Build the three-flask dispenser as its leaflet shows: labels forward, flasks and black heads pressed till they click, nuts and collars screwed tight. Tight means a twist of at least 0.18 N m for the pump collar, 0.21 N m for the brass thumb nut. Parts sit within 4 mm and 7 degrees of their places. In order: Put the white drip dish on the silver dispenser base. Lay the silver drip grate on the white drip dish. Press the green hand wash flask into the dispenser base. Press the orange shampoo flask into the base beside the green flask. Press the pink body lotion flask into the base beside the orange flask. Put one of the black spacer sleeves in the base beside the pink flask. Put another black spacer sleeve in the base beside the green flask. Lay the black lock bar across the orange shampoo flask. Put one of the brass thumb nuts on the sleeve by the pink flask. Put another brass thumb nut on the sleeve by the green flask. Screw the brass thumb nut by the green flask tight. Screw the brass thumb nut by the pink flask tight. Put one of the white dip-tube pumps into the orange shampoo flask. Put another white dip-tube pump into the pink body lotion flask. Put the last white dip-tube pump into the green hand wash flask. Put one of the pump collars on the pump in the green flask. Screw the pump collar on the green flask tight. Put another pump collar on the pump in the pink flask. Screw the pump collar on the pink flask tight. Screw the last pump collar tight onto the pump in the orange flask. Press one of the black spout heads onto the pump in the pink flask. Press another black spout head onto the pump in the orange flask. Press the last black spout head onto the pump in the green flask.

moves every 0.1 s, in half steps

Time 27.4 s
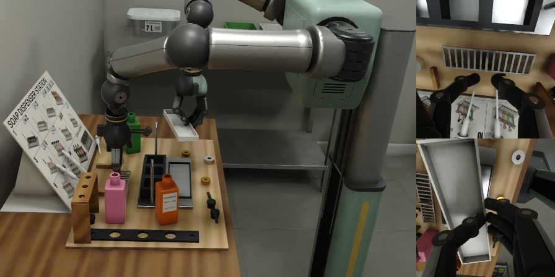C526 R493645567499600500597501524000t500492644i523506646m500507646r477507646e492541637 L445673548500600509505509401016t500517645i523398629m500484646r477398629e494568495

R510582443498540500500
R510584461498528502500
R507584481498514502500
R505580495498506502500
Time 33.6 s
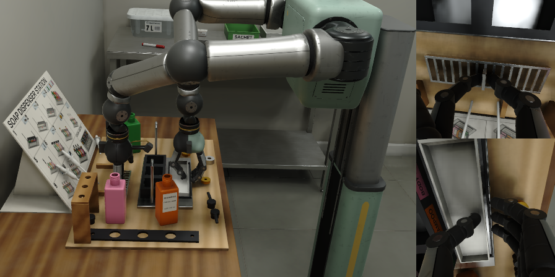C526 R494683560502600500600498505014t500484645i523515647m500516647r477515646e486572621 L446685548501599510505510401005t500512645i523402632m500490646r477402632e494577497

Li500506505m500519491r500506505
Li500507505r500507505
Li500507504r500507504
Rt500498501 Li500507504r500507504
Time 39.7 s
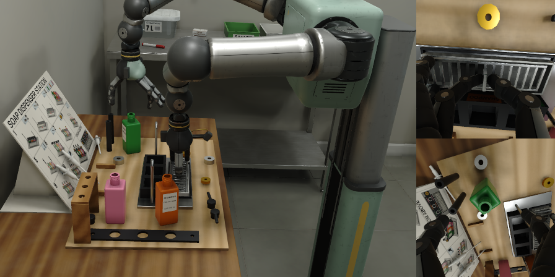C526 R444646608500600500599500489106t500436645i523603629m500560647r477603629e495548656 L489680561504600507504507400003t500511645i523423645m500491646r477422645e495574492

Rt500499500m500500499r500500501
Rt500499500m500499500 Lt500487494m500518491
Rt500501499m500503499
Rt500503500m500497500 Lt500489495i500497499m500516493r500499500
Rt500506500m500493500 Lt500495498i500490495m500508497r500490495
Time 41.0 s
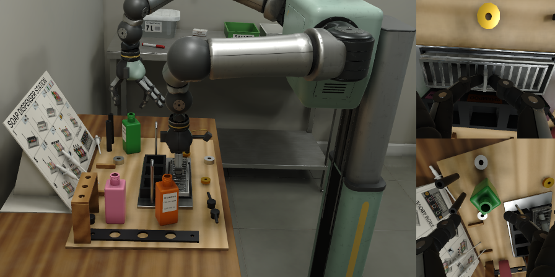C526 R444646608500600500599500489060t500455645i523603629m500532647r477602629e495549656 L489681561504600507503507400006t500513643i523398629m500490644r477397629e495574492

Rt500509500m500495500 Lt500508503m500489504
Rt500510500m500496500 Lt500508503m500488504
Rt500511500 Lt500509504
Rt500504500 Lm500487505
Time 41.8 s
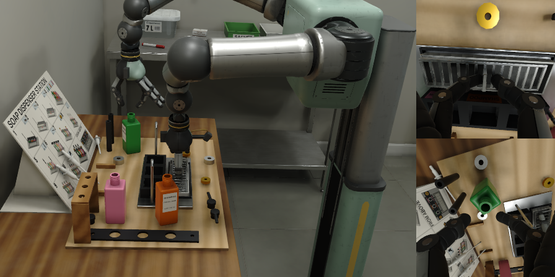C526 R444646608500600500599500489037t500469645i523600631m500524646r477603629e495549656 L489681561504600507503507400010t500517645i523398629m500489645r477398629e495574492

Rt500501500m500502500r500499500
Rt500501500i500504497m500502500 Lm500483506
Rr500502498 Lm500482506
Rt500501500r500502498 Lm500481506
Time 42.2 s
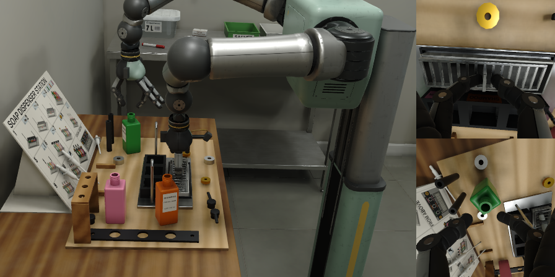C526 R444646608500600500599500489035t500472645i523600632m500524646r477599632e495549656 L489680561504600507503507400010t500517645i523398629m500489645r477398629e495574492

L502504500t500505501
Ri500503497r500504496 L502494500m500480506
Rr500504496 L502474498
L503446492m500482504
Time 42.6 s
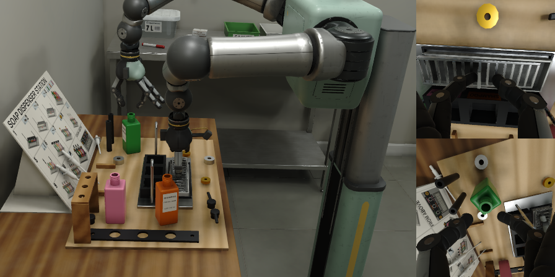C526 R443646608500600500599500489035t500472645i523601631m500525646r477599632e495549656 L489678561504600507503507400027t500520646i523397629m500475650r477398629e495572491

R504496499 L501420476500502502500t500498500m500502499e508444473
Ri500503497 L501402452500506502500t500496499m500513496
L503394422498510500500m500514496
L501394397498512500500t500497499m500509497e545414409
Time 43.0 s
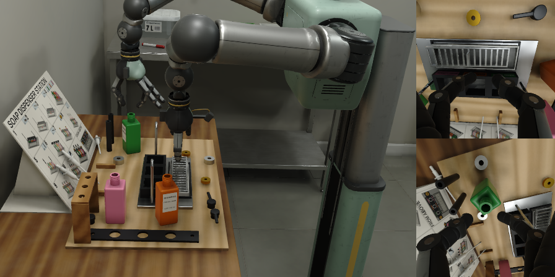C526 R444646608500600500599500489035t500472645i523600631m500525646r477599633e495549656 L488658551503600506498506400019t500518646i523397629m500481648r477398629e499558480

L501398383498514502500e560408408
L499400379498514502500e572420405
L499410377496514499500m500501500e581428413
L501428377496516499500e584444423
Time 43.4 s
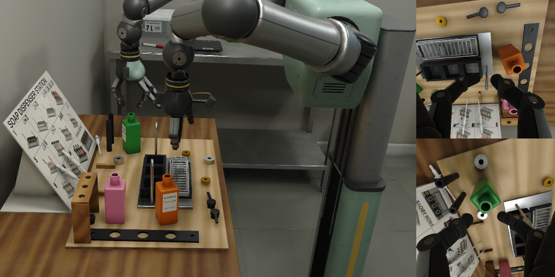C526 R443646608500600500599500489035t500472645i523600631m500525646r477599633e495548656 L487637525502600504488504401014t500517645i523397629m500485647r477398629e515540458

L501452379496516501500e577472430
L499476377496516501500e570498431
L498492385498514500500e561512442
L499498397496512499500e551514453
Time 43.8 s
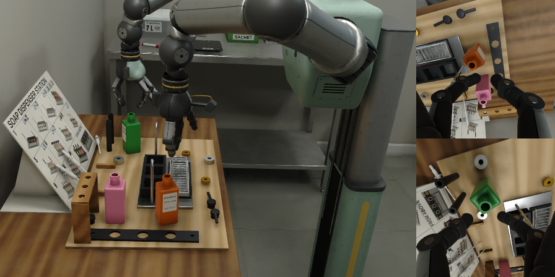C526 R444646608500600500599500489035t500472645i523600631m500525646r477599633e495548656 L487631499501600503476503403014t500516645i523397629m500485647r477398629e531538443

L501498419496510501500e537512469
L501498450
L502498474498504500500
L503498494498502500500
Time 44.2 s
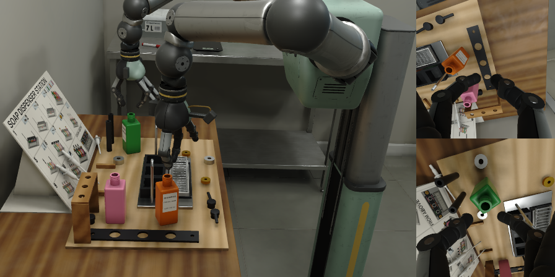C526 R444646608500600500599500489035t500472645i523600631m500525646r477599633e495548656 L486631486501600502471502404014t500516645i523397629m500485647r477398629e538540437

L502498502
hold
hold
hold
hold
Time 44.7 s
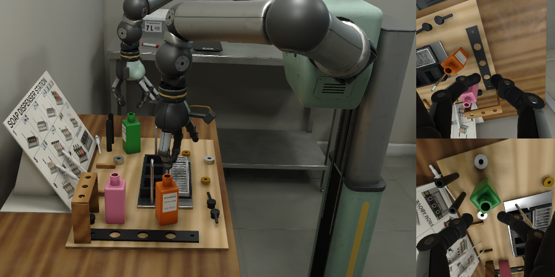C526 R443646608500600500599500489035t500472645i523600631m500525646r477599633e495548656 L486631486501600501471501404014t500516645i523397629m500485647r477398629e538540437

R502498502
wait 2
R504498503
hold
R504500503
R502508502
R502518502
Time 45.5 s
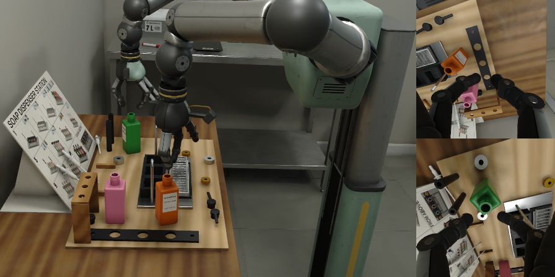C526 R443647608500600500599500489035t500472645i523600631m500525646r477599633e495549656 L486631486501600501471501404014t500516645i523397629m500485647r477398629e538540437

R502530502
R502538502
R502538500
R504532501t500501500i500502498m500499500
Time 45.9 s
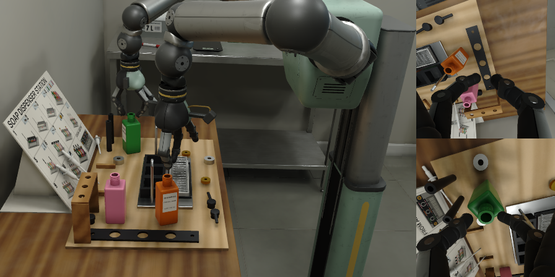C526 R443655608500600500599500489035t500472645i523600631m500525646r477599633e493553655 L486631486501600501471501404014t500516645i523397629m500485647r477398629e538540437

R504524503500500502500t500505500m500495500
R504514503t500508500m500492500
R502506502t500510500
Rt500504500m500495500
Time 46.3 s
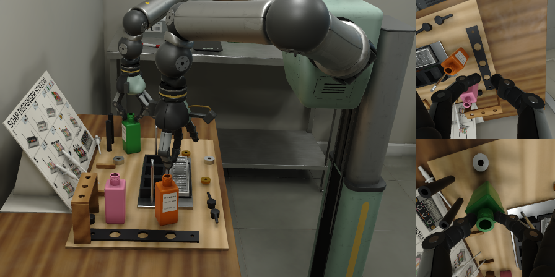C526 R443658608499600500599501489022t500480645i523600632m500519647r477599633e493555656 L486631486501600501471501404014t500516645i523397629m500485647r477398629e538540437

R502498500t500499500m500499500
Rt500509497i500501499m500483494r500502498
Rt500520491i500499501m500469484r500499500
Rt500528486i500496503m500461476r500497503
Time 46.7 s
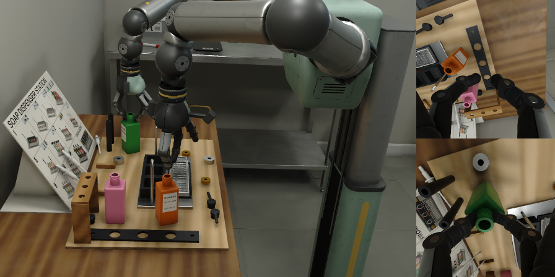C526 R443658608499600500599501489018t500480644i523598633m500516646r477596635e493555655 L486631486501600501471501404014t500516645i523397629m500485647r477398629e538540437

Ri500494505r500496503
R504488501t500528486i500494505m500462476r500496503
R504476501500498500500t500527487i500493505r500496503
R505458493500488500500i500496503m500461476r500496503
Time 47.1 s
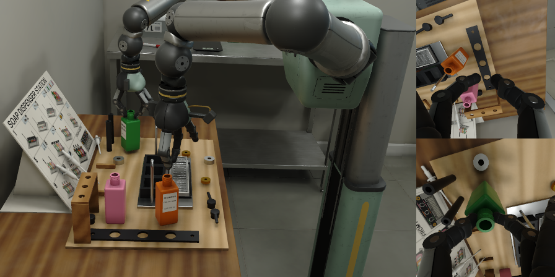C526 R443655608499600500600501490017t500481644i523589640m500516646r477591638e493554656 L486631486501600501471501404014t500516645i523397629m500485647r477398629e538540437

R511446481500476500500e502462484
R517446464500458500500
R521458449500440500500
R525476435500424500500 L502500500
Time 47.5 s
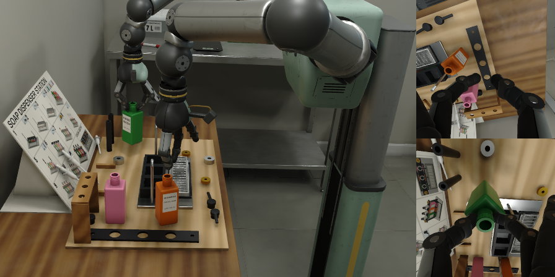C526 R447645599499600500596501527017t500481644i523590640m500516646r477589640e494546652 L486631486501600501471501404014t500516645i523397629m500485647r477398629e538540437

R531490426500414500500
R533498422500410500500
R531498424500410500500e493480436
R531498424500410500500e495478433
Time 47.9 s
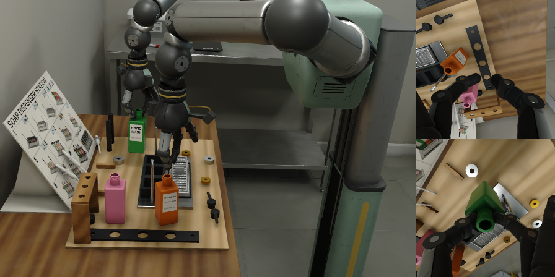C526 R453645582499600500558500581017t500481644i523590640m500516646r477589640e492541640 L486631486501600501471501404014t500516645i523397629m500485647r477398629e538540437

R533498428500412500500e499480435
R533498426498410500500
R531498426498408500500
R529498427500410502500i500499501
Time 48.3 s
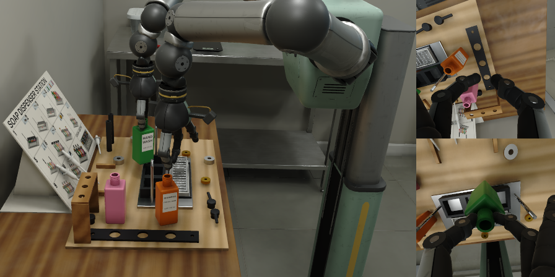C526 R460645565499600500494500600017t500481644i523590640m500516646r477589640e493537626 L486631486501600501471501404014t500516645i523397629m500485647r477398629e538540437

R533498424500410502500
R533498424498410500500
R531496428498412500500
R527498437500422500500
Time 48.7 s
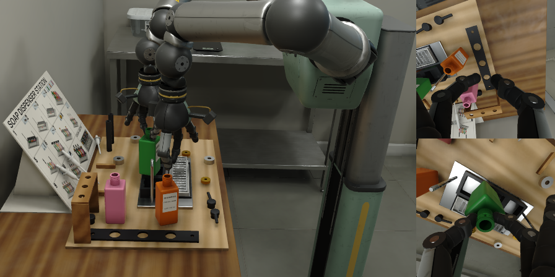C526 R466645548500600499433500575017t500481644i523588640m500516646r477589640e495534611 L486631486501600501471501404014t500516645i523397629m500485647r477398629e538540437

R524498447500434500500
R515498466498456502500
R511498481498474500500
R507498493500486500500
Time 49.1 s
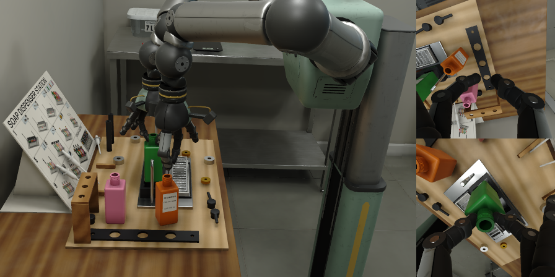C526 R469645541500600499414500551017t500481644i523588640m500516646r477589640e498533602 L486631486501600501471501404014t500516645i523397629m500485647r477398629e538540437

hold
hold
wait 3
R501498504
hold
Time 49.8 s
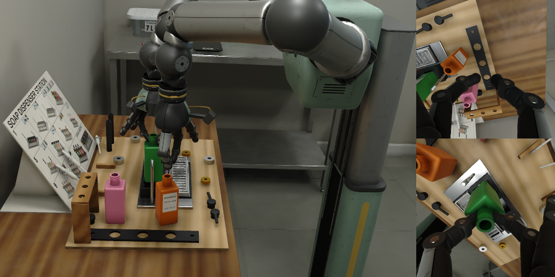C526 R469645541499600500414500551017t500481644i523588640m500516646r477589640e498532601 L486631486501600501471501404014t500516645i523397629m500485647r477398629e538540437

hold
hold
R494492511500504500500 L504498515500498500500t500501500m500499500
R487484522500512500500 L504498531502496500500
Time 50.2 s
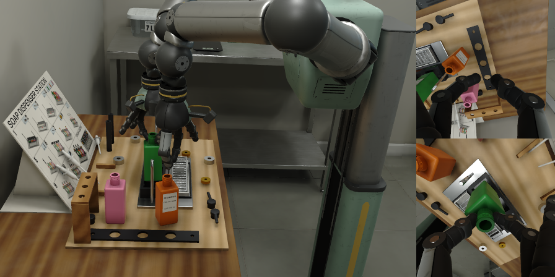C526 R468644542499600500415500553017t500481644i523588640m500516646r477589640e498532602 L486631488501600501472502404014t500517645i523397629m500485647r477398629e537540438

R472478540500522500500 L504498557502494500500
R460476557500530500500 L504498583502490500500
R445482573498538500500 L503500604502488500500e444484551
R436490582500544500500 L503506620504486501500e437484562
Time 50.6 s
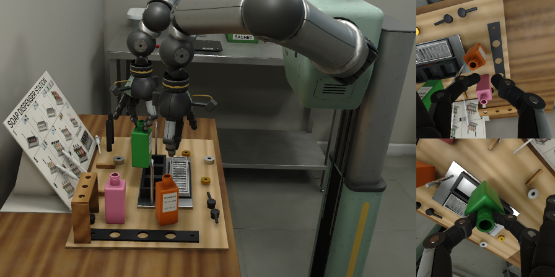C526 R458640555500600499431500572017t500481644i523588640m500516646r477589640e497531611 L487631506501600503479503402015t500517645i523397629m500484647r477398629e529537445

R443496575500542500500e481524546 L503524622506484501500e432500567
R453496562500536500500e484526540 L505544622506484499500e423518574
R469500544500524500500 L505566620506484499500e419534583
R482498526502514500500 L505582620506484501500
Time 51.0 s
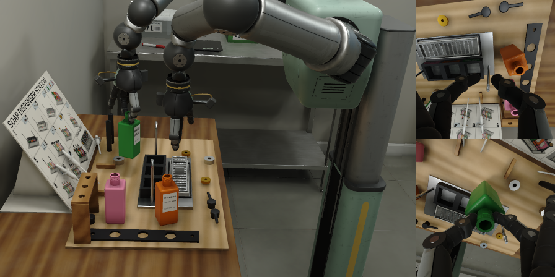C526 R448640567500600499449501586017t500481644i523588640m500516646r477589640e494535620 L488643532501600506491507401015t500517645i523397629m500484647r477398629e513540461

R494498513502508502500 L505590620506486501500
L506590616504486501500
L505584608504486501500e448564596
L503572591506488501500e464558580
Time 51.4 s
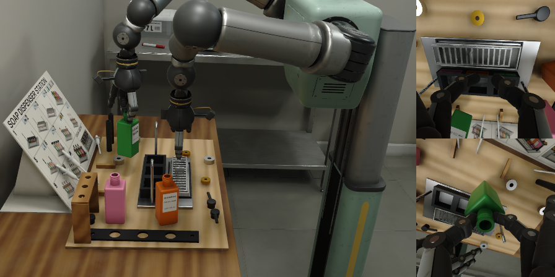C526 R447640568499600500451500587017t500481644i523588640m500516646r477589640e494535621 L489662557502600509502509400015t500517645i523397629m500484647r477398629e498553483

R502498500 L501548561e480542554
L503528535502496500500e490526531
L502512514
hold
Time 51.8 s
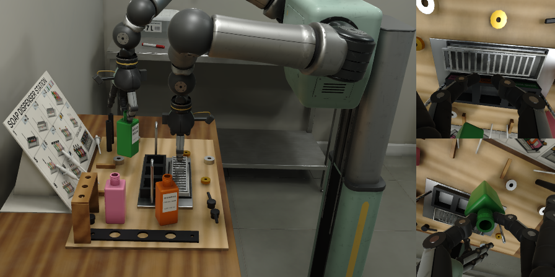C526 R447640568499600500451500587017t500481644i523588640m500516646r477589640e494535621 L489667564502599511505511401015t500517645i523397629m500484647r477398629e495560492

hold
hold
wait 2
R504498499
hold
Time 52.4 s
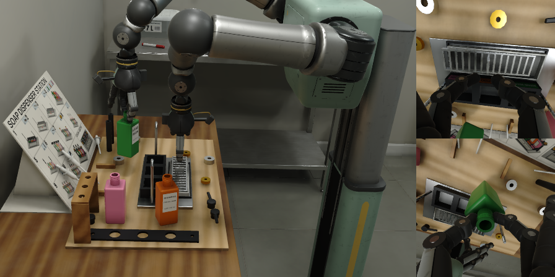C526 R447640568499600500451500587017t500481644i523588640m500516646r477589640e494535621 L489667564502599511505511401015t500517645i523397629m500484647r477398629e495560492

R502498498
hold
hold
hold
L504508501
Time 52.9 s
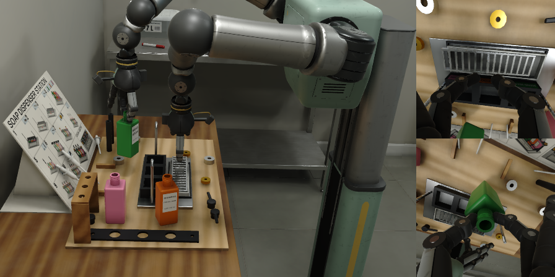C526 R447640567499600500451500587017t500481644i523588640m500516646r477589640e494535620 L489667564502599511505511401015t500517645i523397629m500484647r477398629e495560492

L504518501
L502528500
L500536502
L502538502500500502500
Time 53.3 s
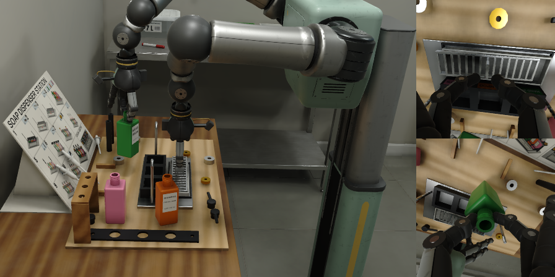C526 R447640567499600500451500587017t500481644i523588640m500516646r477589640e494535620 L489673564502599511505511401015t500517645i523397629m500484647r477398629e495564493

L502532500t500497500m500502500
L502522498t500494500m500505500
L502514500m500505500
Lt500494500m500506500
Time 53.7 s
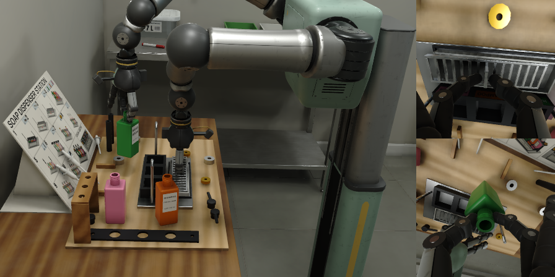C526 R447640567499600500451500587017t500481644i523588640m500516646r477589640e494535620 L489679564501599511505511401008t500513645i523397629m500488647r477398629e494568494

Lt500494500m500506500
Lt500496500m500506500
Lt500497498m500504498
Lt500493496i500504503m500511494r500502502
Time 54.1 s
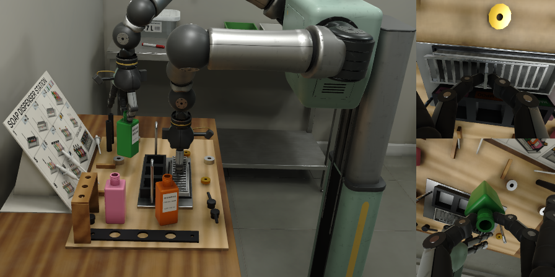C526 R447640567499600500451500587017t500481644i523588640m500516646r477589640e494535620 L489679564501599511505511401002t500511646i523398629m500491647r477398629e494568494

Lt500488493i500506505m500518490r500505505
Lt500487494i500506505m500519490r500507506
L502496500t500487494i500506505r500507505
L502492498498500500500i500506505r500506505
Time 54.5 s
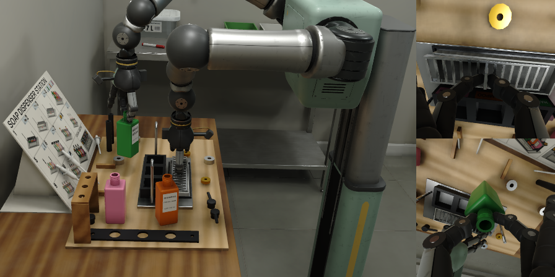C526 R447640567499600500451500587017t500481644i523588640m500516646r477589640e494535620 L489679564501599511505511401000t500509645i523405635m500492646r477406636e494568494

L503488496496500499500i500507505r500507505
L503488494494500499500i500507504r500507504
L503490492494500501500i500507504r500505503
L501490490494498501500i500507504r500505503
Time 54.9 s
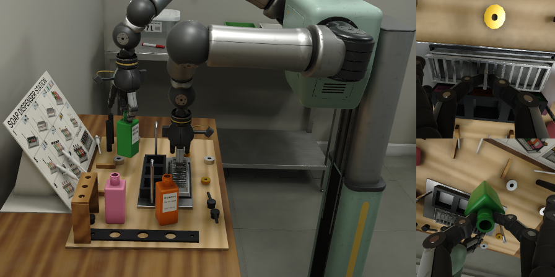C526 R447640567499600500451500587017t500481644i523588640m500516646r477589640e494535620 L489677563501600507505506400000t500509645i523413641m500492646r477413641e494566495

L503492490494498499500i500507504r500506503
L503496492i500507504
L503498496498500500500
Li500503501r500504502
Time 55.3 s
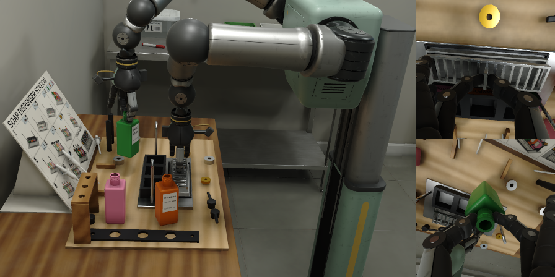C526 R447640567499600500451500587017t500481644i523588640m500516646r477589640e494535620 L489677561501600504506504400000t500509645i523421645m500492646r477419643e494565496

hold
hold
L502500500500500498500
L502502500503500496500
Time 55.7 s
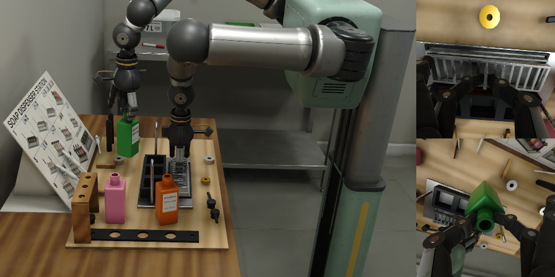C526 R447640567499600500451500587017t500481644i523588640m500516646r477589640e494535620 L489677561503600504506504400000t500509645i523422645m500492646r477421645e494566496

L502506500e500500500
L500508498503498496500e500504498
L500512498
L502514500
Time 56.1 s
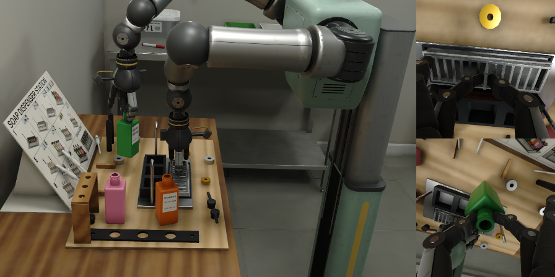C526 R447640567499600500451500587017t500481644i523588640m500516646r477589640e494535620 L489680561505600506507505400000t500509645i523422645m500492646r477421645e494567495

L504510501
L504504501
L502500500
hold
hold
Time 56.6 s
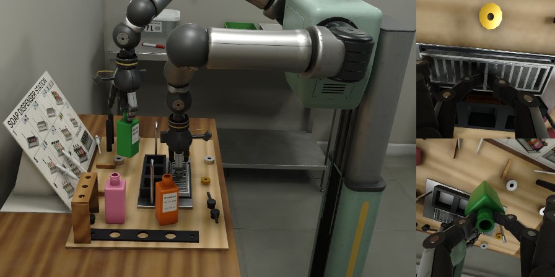C526 R447640567499600500451500587017t500481644i523588640m500516646r477589640e494535620 L489681561505600506507506400000t500509645i523422645m500492646r477421645e494568496

L502500500t500491496i500501500m500514493r500501500
Lt500497499i500501500m500505498
Lt500501500i500499500m500499500r500499500
Li500499500r500499500
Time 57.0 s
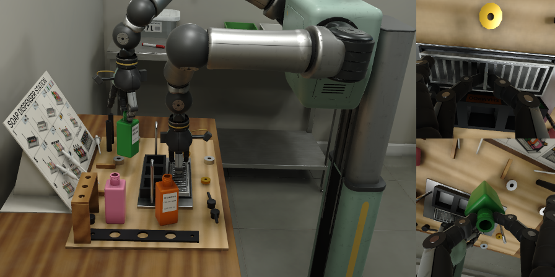C526 R447640567499600500451500587017t500481644i523588640m500516646r477589640e494535620 L489681561505600506507506400003t500511645i523421645m500490647r477421645e494568496

Lt500501500
Lm500499500
Lt500503500m500497500
Lt500505499i500492496m500495499r500492496
Lt500505500i500486492m500496500r500486492
Lt500503500i500486492r500486492
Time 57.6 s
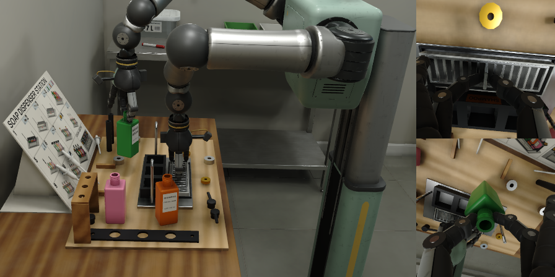C526 R447640567499600500451500587017t500481644i523588640m500516646r477589640e494535620 L489681561505600506507506400011t500515645i523415641m500486646r477414642e494568496

Li500487491r500489492
Li500489492r500491493
Li500492493r500492493
Li500495496r500494495
